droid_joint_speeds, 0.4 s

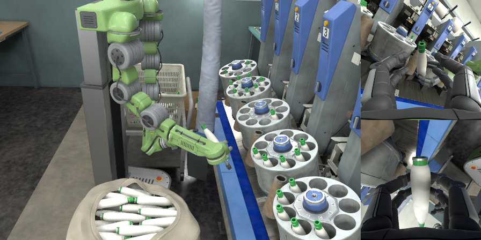R joints 21 -6 52 35 97 -119 160, 509 -140 726, 11 84 -53, -73 -29 -62, 28, tips 18 -22 146, 18 22 145, -18 22 146, -18 -23 145. L joints -78 -3 18 41 25 118 27, 373 -88 769, 92 3 40, -18 -86 47, 53, tips 18 35 147, 18 -35 147, -18 -35 147, -18 35 147. Torso joints 608. Base. Camera 464 -1323 1566, -12 86 -50, 99 15 3

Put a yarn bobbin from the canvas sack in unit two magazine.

[0.00, 0.00, 0.00, 0.00, 0.00, 0.00, 0.00, 0.90, 0.000, 0.000, 0.000, 0.000, 0.000, 0.000, 0.000, 0.000, 0.000, 0.000, 0.000, 0.000, 0.10, -0.04, 0.05, 0.05, 0.02, -0.15, 0.06, 0.63, 0.000, -0.015, 0.000, 0.000, 0.016, 0.000, 0.000, 0.016, 0.000, 0.000, -0.016, 0.000, 0.000, 0.000, 0.000, 0.000]
